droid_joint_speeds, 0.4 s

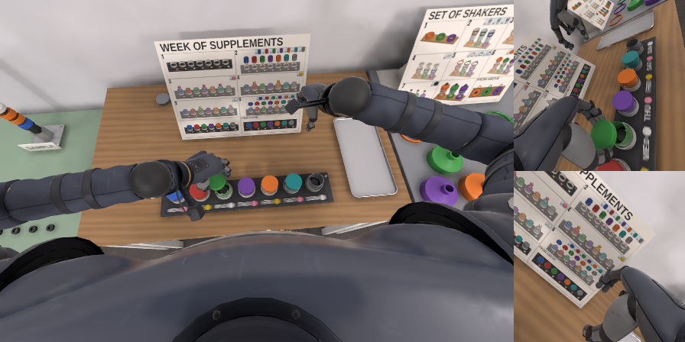R joints 43 54 -65 127 27 -76 64, 464 -181 153, 0 0 -100, 100 9 0, 64, tips 15 7 124, 23 86 125, 7 86 125, -10 40 66, -21 39 59. L joints 41 55 -88 136 19 -54 41, 313 91 91, 0 0 -100, -63 78 0, 43, tips 14 -17 124, 24 -75 125, 5 -76 125, -10 -42 56, -22 -42 50. Torso joints 808. Base. Head -6 69. Camera 106 -6 673, 36 -4 -93, -10 -100 0

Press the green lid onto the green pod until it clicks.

[0.00, 0.00, 0.00, 0.00, 0.00, 0.00, 0.00, 0.33, 0.000, 0.000, 0.000, 0.000, 0.000, 0.000, 0.000, 0.000, 0.000, 0.000, 0.000, 0.000, 0.000, 0.000, 0.000, -0.08, -0.08, -0.04, -0.08, -0.09, 0.06, -0.02, 0.71, 0.000, 0.000, 0.000, 0.000, 0.000, 0.000, 0.000, 0.000, 0.000, 0.000, 0.000, 0.000, 0.000, 0.000, 0.000, 0.000, 0.000, 0.000, 0.000, 0.00, 0.00]
